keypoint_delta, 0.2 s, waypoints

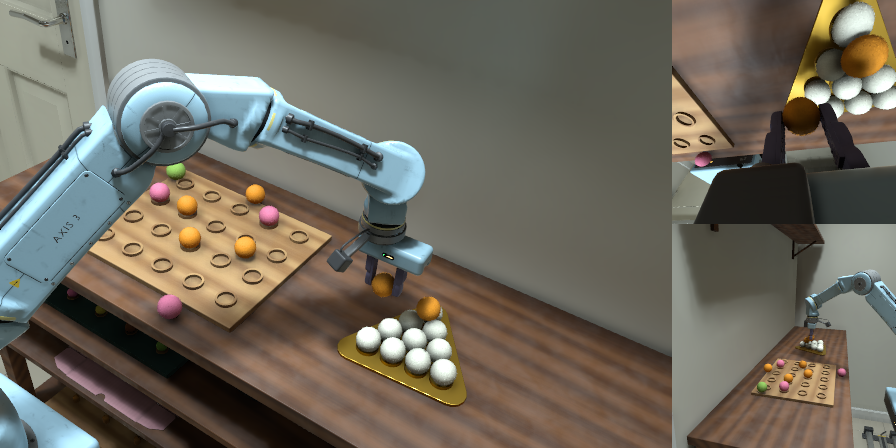R 114 660 760, 0 100 1, 87 1 -50, 35. Base. Camera 758, 5 59 80, 100 -8 0

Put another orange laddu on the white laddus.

R538497473505500500498500505 B500500500
